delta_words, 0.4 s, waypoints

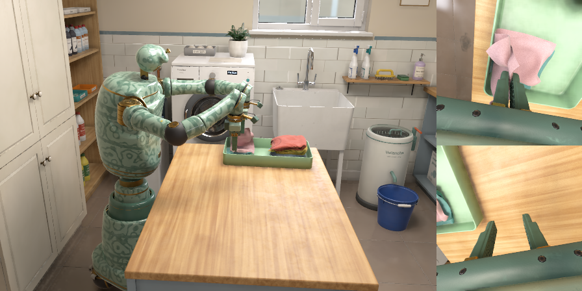R 80 624 1633, 1 99 14, -7 14 -99, 44. L 131 667 1948, -1 100 -3, -8 -3 -100, 5. Base. Camera 778, 0 36 93, 100 -1 0

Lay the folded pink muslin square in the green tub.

R right 0 L left 2 down 22 near 32 tipaway 11 tipright 1 close 2 B500500500
